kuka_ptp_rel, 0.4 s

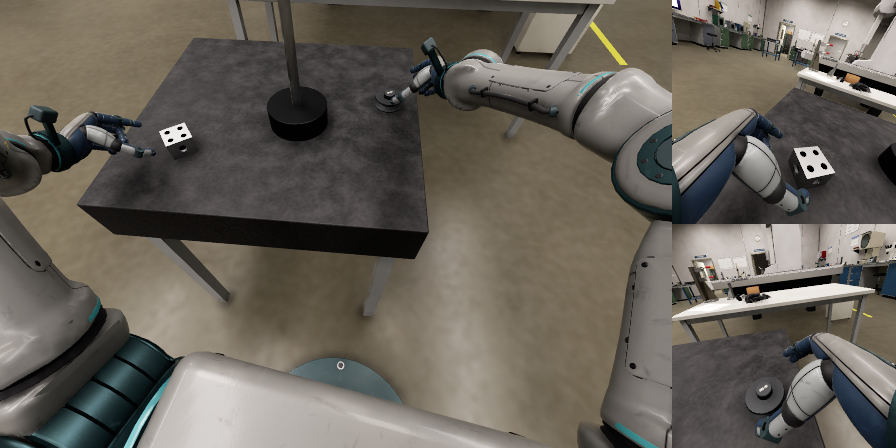R joints 119 8 33 63 -55 -9 82, 779 2 66, 27 66 -70, 95 -31 7, 93, tips 15 -8 122, 24 101 120, 6 103 123, -9 31 78, -18 32 70. L joints 152 19 -55 111 -96 67 93, 479 512 63, 57 -55 -61, -69 -72 0, 52, tips 15 1 122, 15 -95 121, 7 -36 87, -8 -31 78, -19 -32 70. Torso joints 548. Camera 117 16 470, 52 12 -85, 23 -97 0

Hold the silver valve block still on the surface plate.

R: PTP_REL {A1 0.07, A2 0.02, A3 -0.05, A4 0.09, A5 -0.01, A6 0.06, A7 0.02}
L: PTP_REL {A1 -3.16, A2 1.46, A3 4.28, A4 -0.52, A5 4.77, A6 -1.76, A7 -3.12}
L: GRIP(45.6)
L: SET_thumb({thumb_x 0.0, thumb_y -4.2, thumb_z 0.0})
L: SET_index({index_x -0.2, index_y 4.1, index_z 0.9})
L: SET_middle({middle_x -1.0, middle_y 0.1, middle_z -0.1})
